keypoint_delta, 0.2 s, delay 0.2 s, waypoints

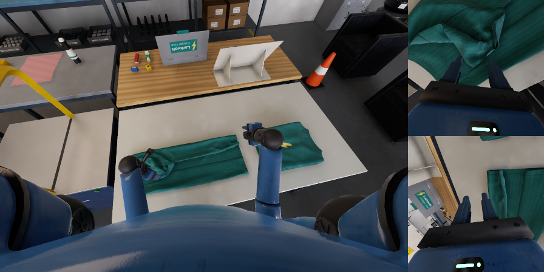R 207 647 402, -13 77 63, 15 64 -75, 28. L -267 799 236, 9 99 14, 84 0 -54, 60. Base. Head 0 60. Camera 873, 0 87 50, 100 0 0

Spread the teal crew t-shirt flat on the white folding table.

R500500500500500500500500500 L500504500513500491487500509 B500500500
